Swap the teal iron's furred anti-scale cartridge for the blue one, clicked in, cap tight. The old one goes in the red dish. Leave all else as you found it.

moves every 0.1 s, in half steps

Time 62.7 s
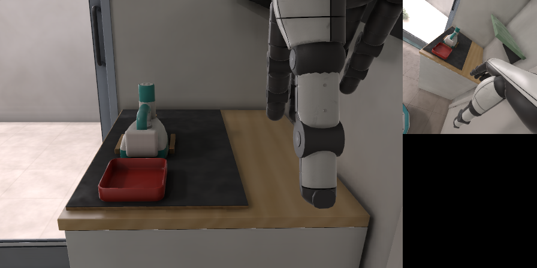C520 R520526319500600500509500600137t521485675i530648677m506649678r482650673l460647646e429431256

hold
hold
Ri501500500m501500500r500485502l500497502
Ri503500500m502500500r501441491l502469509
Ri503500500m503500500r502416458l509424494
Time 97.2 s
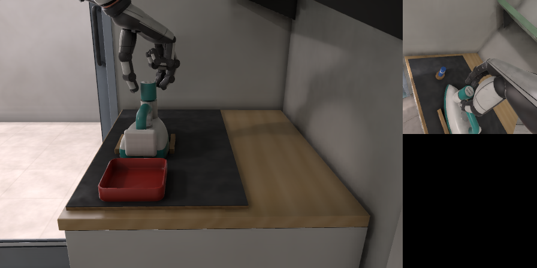C520 R466550466499600500580501560055t521529677i534605678m509605678r486557594l470555585e387438369

R501498498498542499500
R501496498498550499500
R500496500500554497500
R498498499500564497500
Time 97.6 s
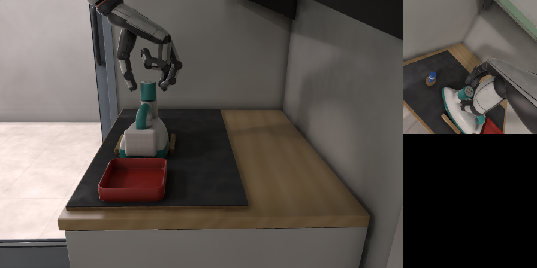C520 R466550466499600501597500525055t521529677i534605678m509605678r486557594l470555585e386439373

R498498499498578499500
R500500500497588500500
R500500500497590500500
R498500499497590500500
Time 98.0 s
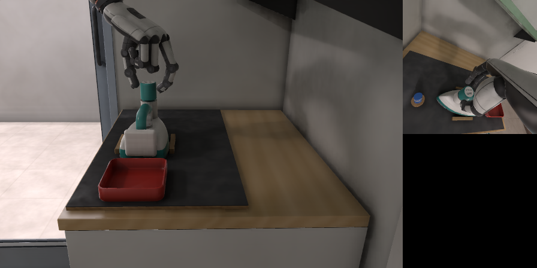C520 R467549466500600501592501461055t521529677i534605678m509605678r486557594l470555585e389447385

R497500498497578500500
R498502499497560500500
R498502499497536500500
R498500499499516502500
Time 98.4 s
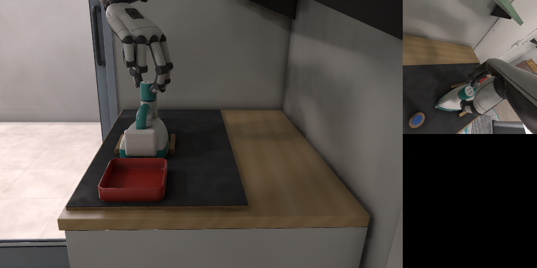C520 R466550467501600500571500430055t522529677i534605678m509605678r486557594l470555585e393457397

R500498497499504502500
hold
hold
Rt500503500i500497500m500496500
Rt500508500i500491500m500490500
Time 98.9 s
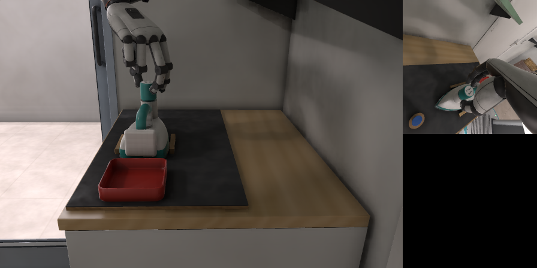C520 R467549467500600500571500429054t522529677i534604678m509604678r486557594l470555585e394458397

Rt500512500i500487500m500487500
Rt500511500i500489500m500494499
Rt500503500m500494499
Rt500505498i499496498m500495498
Rt501518495i498490497m499489497r500501496l500501497
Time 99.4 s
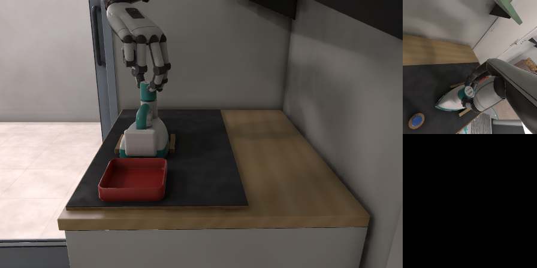C520 R467549466500600500571500429035t522537677i534593679m509594678r486557594l470555585e394458397

Rt503530490i497485495m499485494r500500496l501501496
R498498499500498500500t503530490r500500496
R500498497500482500500t503531490i498484495m499484494r500500496l501501496
R500496497500460500500t503529491r500500496
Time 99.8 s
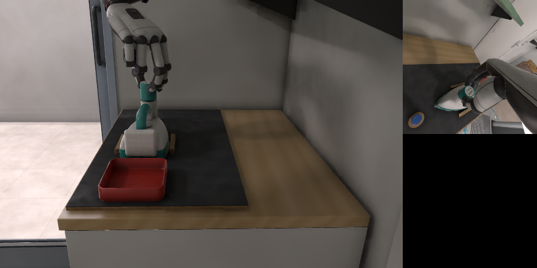C520 R467550467500600499575500433032t522539676i534592678m509592678r486557589l470557580e393456396

R500496497500440500500t502529491r500501496l501501497
R500496497501428498500i498485496m500486495r500501496l500501497
R500496497503422500500t501527492r500501496l500501497
R500496497503422500500
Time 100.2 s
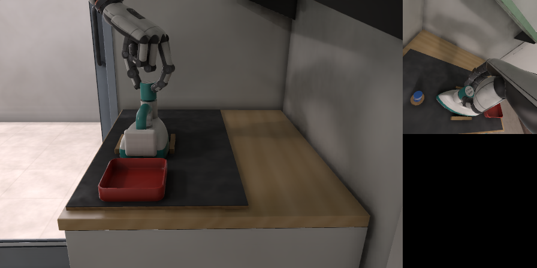C520 R466550466500600499598500478032t522539676i535592678m508592678r486558583l470558576e388446385

R501496498503418500500t501526492i497487496m500487495r499501497l500501497
R500496497503418500500t501525493m500488496
R500496497503428500500t501524494i498488497r500502498l500501498
R500498497503438500500
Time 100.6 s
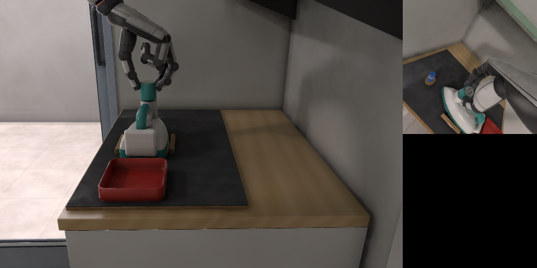C520 R466550466500600499593501536032t522539676i534592678m509592678r486559580l469559573e386440373

R500498497503448500500t501523494i498488497m500489496r500502499
R500498497503456500500t501522494i498489497
R500498497502460501500t500521494i498490497m500490496
R500498497502464501500t500520494
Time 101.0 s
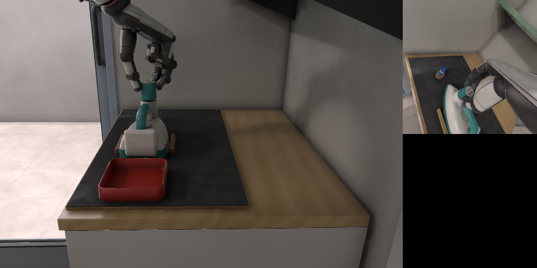C520 R466549466500600499575501566032t522539676i534592678m509592678r486561580l469560572e387438369

R501498498502468501500t500519495
R500498497502468501500m500491497
R500498497502466501500t501522494m500490496
R500498497502464501500
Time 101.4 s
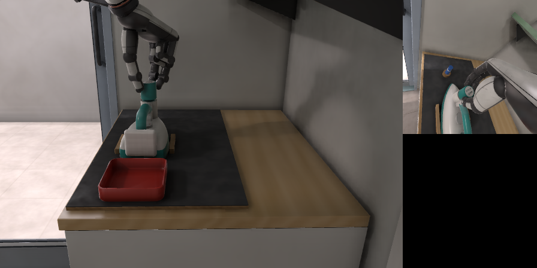C520 R466549466501600499556501583032t522538676i534592678m509592678r486561580l469560572e390439368

R501498498503462502500
R501498498503458502500
R501496498502454501500
R500496500502446501500
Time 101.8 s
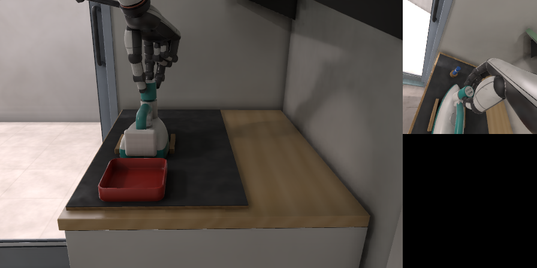C520 R467549466501600499528501596032t522538676i534592678m509592678r486561580l469560572e394441369

R500496500502438501500
R501496498502432501500
R501496498500426503500
R501496498500422503500
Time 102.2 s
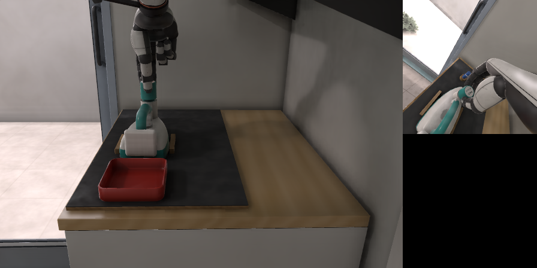C520 R467549466501600500485501599032t522538676i534592678m509592678r486561580l469560572e404447373

R500496500500422503500
R500496500500426503500
R500496500499438504500
R500498497498454503500t499523494i498489497
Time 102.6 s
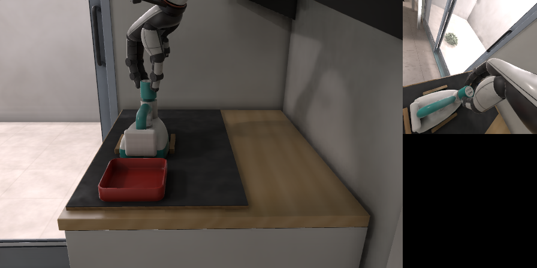C520 R467549466501600501431500572032t522538676i534592678m509592678r486561580l469560572e415459382

R498494499498476503500
R498488499
R498490499499500502500
hold
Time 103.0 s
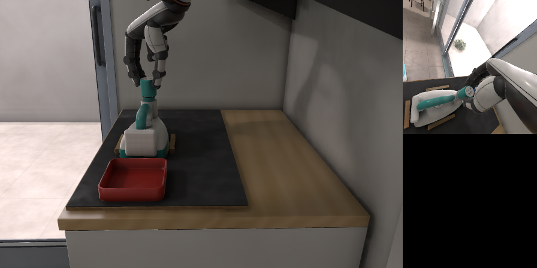C520 R467548466500600500423500564032t520539676i534592678m509593678r486561580l469560572e418463384

hold
R500486497
R500470497
R498456499500504500500t502522494m499489496
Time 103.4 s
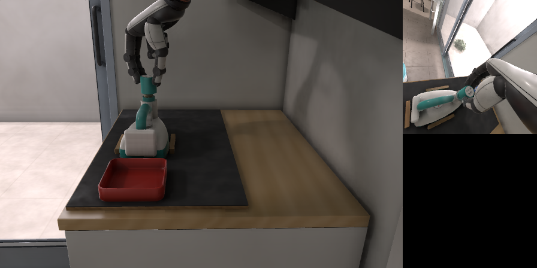C520 R467545466500600500423500564032t520539676i534592678m509593678r486561580l469560572e417463384

R502452501500510500500
R513460510500520500500
R525474517500530500500
R530488520500534500500
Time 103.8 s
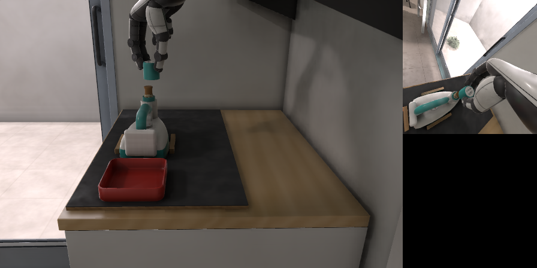C520 R470537469500600500433500575032t520539676i534592678m509593678r486561580l469560572e416461382

R528492519501536498500
R530496520501538498500
R533496523501538498500
R536498525501538498500
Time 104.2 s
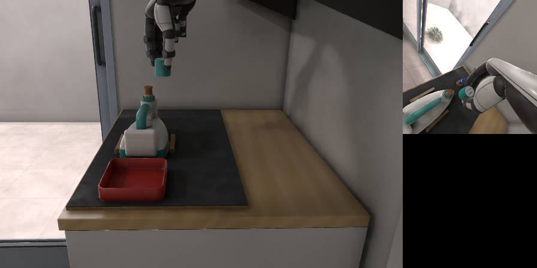C520 R476536474499600499456501590032t520539676i534592678m509593678r486561580l469560572e416460382

R536500525502536497500
R533504525502536497500t503523494
R532510524502538497500
R529516522502538497500
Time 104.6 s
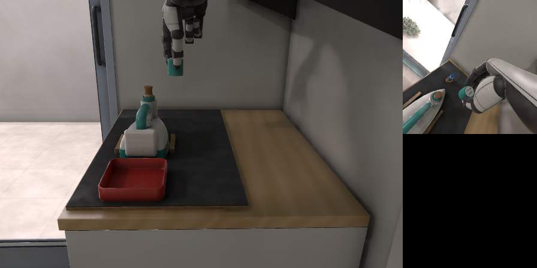C520 R484537479499600499483501598032t521539676i534592678m509592678r486561580l469560572e416461383

R527524518502536497500
R523540515502526497500
R521560516502514497500
R516584512
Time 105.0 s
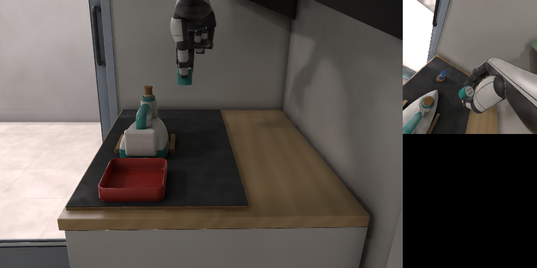C520 R489546483499600500502500600032t521539676i534592678m509592678r486561580l469560572e417463384

R508602506
R502608501
R498602499
R498580499
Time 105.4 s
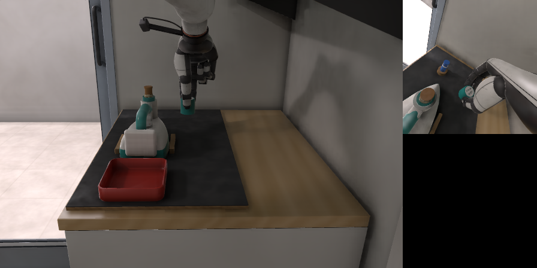C520 R491567484499600500502500600032t521539676i534592678m509592678r486561580l469560572e421470388

R498558499
R498534499
R497522498
R498508499
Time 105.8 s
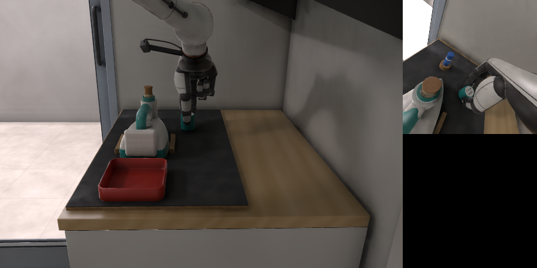C520 R491577484500600500502500600032t521539676i534592678m509592678r486561580l469560572e422473389

R498502499
hold
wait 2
R498502499
R500504497t501516496i499491498m500492498
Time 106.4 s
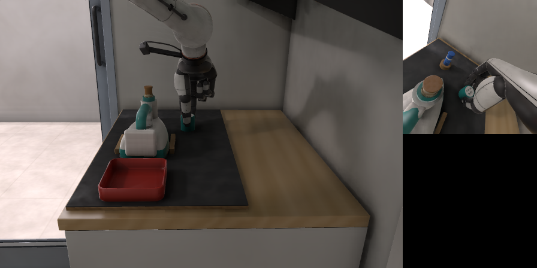C520 R491578484500600500502500600033t521539676i534592678m509593678r486561580l469560572e422473389

R500504497t500506499i500497499m500497499
Rt500499500i500501500m500501500
Rt500499500m500501500
Rt500498500i499502500m500502500
Rt500498500i500502500m500502500
Rt500495500i500507500m500507500r500499502l500499502
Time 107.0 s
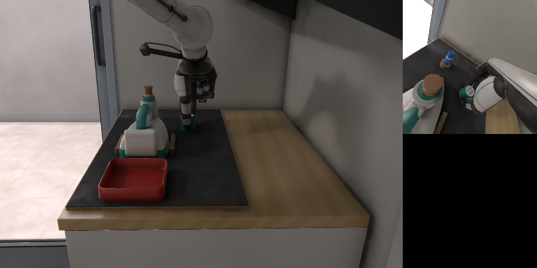C520 R491578484500600500502500600038t521536676i534595678m509595678r486561580l469560572e423473389

R498498499t500491500i500511500m500510500r500498506l500500504
Rt500493500i500508500r500498505l500498505
Rr500498509l501497508
hold
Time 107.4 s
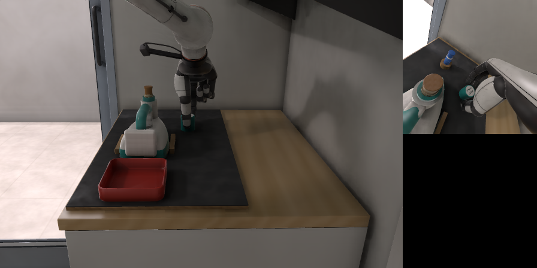C520 R491578484500600500502500600055t521528676i534604678m509605678r486558586l469557578e423473389

Rr500499507l500500504
R498496499r500500503l501500502
R498486499r500500502l501500502
R498470499t500501500m500499500
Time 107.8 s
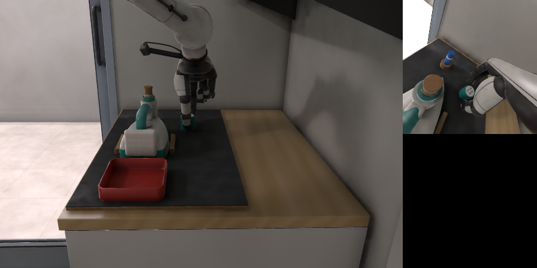C520 R491578484500600500502500600056t521528676i534604678m509605678r486557593l470556583e422473389

R498446499l500499501
R500424497t500503500i500497500m500497500
R495406494m500498500
R489396492t501509499i499495499m500495499r500500497l501501498
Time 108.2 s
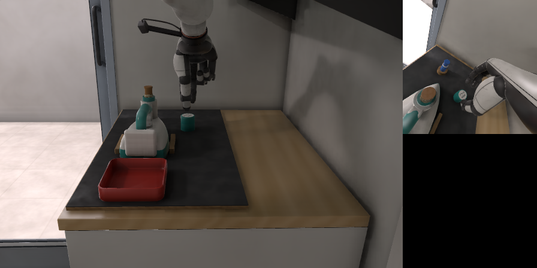C520 R490563484500600501502499600051t521530676i534602678m509603678r486557593l469555584e419467386

R478398483t500503500i500498500m500497500r500500501l501500500
R464410475t500506499i499496499m500496499r500500499l501500499
R443434459t500499500i500499500m500498500r500500502l500500502
R426462446t500502500i500499500r499500500l500500501
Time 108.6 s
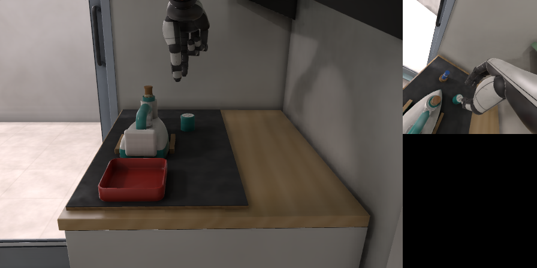C520 R483544479501600501503499600041t521536676i533598677m509598677r486557593l470555584e411454379

R421484442t501508499i500496500m500495499r500500497l500501498
R429496448t500499500i500501500m501500500r500500501l501500500
R448502463t500506499i500497499m500496499r500500499l500500499
R469502479t499495501i500501500m500502501r500500502l500499502
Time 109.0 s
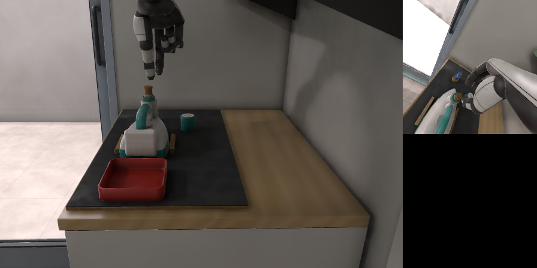C520 R468542468501600501503499600037t522538676i533597677m509596677r486557593l470556584e399443370

R484500488
Ri500501501
R498498496
hold
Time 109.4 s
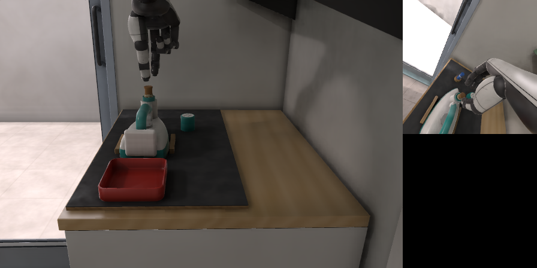C520 R467542467500600500502500600041t521535676i533597678m509597678r486557594l470555585e398442369

hold
hold
R500510497t500502500i500499500m500499500
R498520496t501506499i500497499m500497499r500500498l501501498
R498532496t500504500i500496500m500496500r499500500l501500500
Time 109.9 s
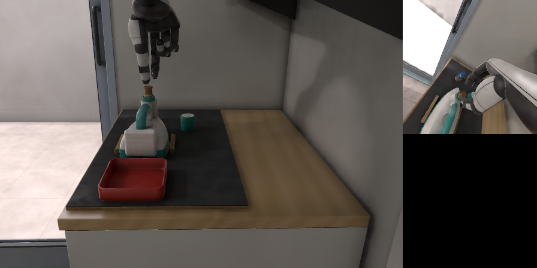C520 R466544467500600500502500600038t521537676i533596678m509596678r486557593l470555584e398443370

R498536496t500504500i500498500m500498500r500500499l500500499
R497532498t500499501r500500501l500500501
R498522499t500501500i500499500m500498500
R498510499t500506498i500496499m500495498r500501498l501501498
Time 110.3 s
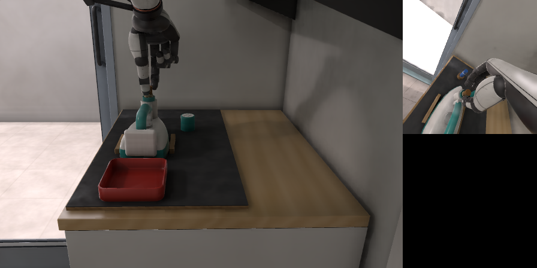C520 R466551467500600500502500600033t521540677i533594678m509594678r486557593l470556584e400444371

Rt500499500i500499500m500499500r500500501l501500500
Rt500498500m500502500r500500501l500500501
Rt500498501i500500501m500500501
Rt500506501i500493501m500492501
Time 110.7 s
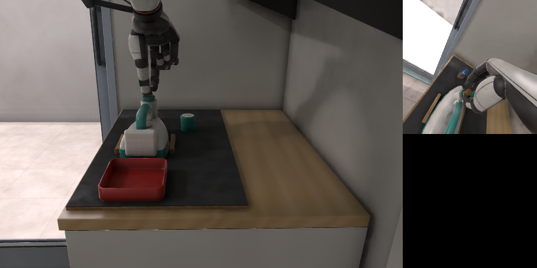C520 R466552466500600500502500600032t521540676i533593678m509593678r486557594l470556585e400444371

Rt500510500i500488500m500489500
Rt500511500i500492500m500490500
Rt500499500i500493500
Rt500503499i500499499m500500499r500500499l501500499
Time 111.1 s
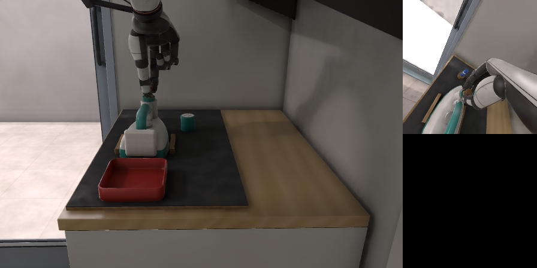C520 R466552466500600500502500600014t521547677i534582679m509582679r486557594l469556585e400444371

Rt501509497i499497498m500498498r500500496l501500497
Rt501511497i499498498l501501496
Rt500506498i500500499m500499499r500500496l501501496
Rt500506498i500499500m500498499r500500496l501501496
